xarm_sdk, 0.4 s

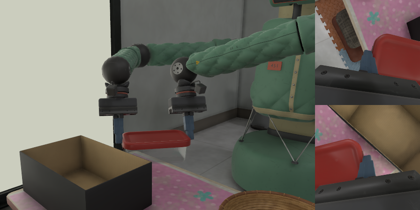R 949 -195 425, 21 27 -94, 81 -59 1, 0. L 773 -67 424, 19 28 -94, 81 -58 -1, 0. Camera 1444 403 688, -73 -66 -20, -67 74 1
right.set_servo_cartesian([949.0, -195.5, 425.4, 179.5, -19.9, 54.1])
right.set_gripper_position(0)
left.set_servo_cartesian([772.7, -67.5, 423.5, -179.4, -20.0, 54.0])
left.set_gripper_position(0)

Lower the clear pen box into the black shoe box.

right.set_servo_cartesian([951.6, -219.7, 499.1, 180.1, -20.0, 38.3])
left.set_servo_cartesian([820.1, -53.4, 499.1, -180.2, -20.1, 38.3])
